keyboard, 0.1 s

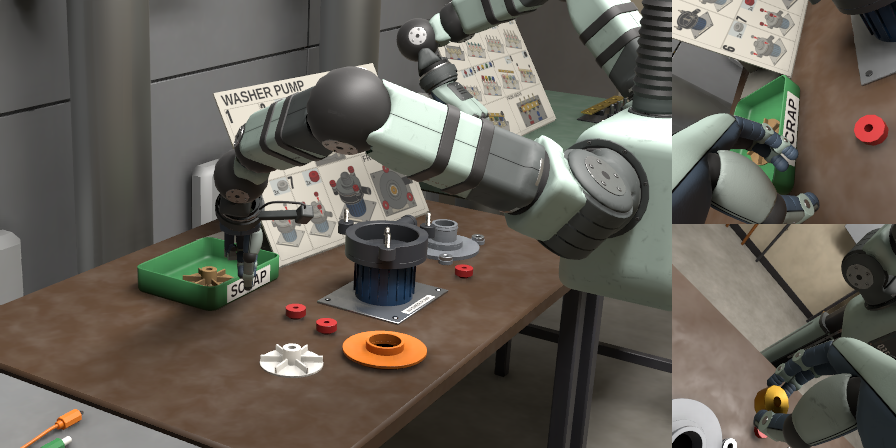R 233 464 1802, 1 100 1, 80 -1 -59, 20, tips 12 23 104, 20 55 105, 5 56 105, -9 36 46. L -106 572 1477, 0 100 1, 11 1 -99, 32, tips 13 -17 104, 20 -62 106, 5 -61 105, -8 -34 55. Base. Camera 643, 1 32 95, 100 -3 0

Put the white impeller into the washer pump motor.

R> x15 L> d10 f1 s21 q2
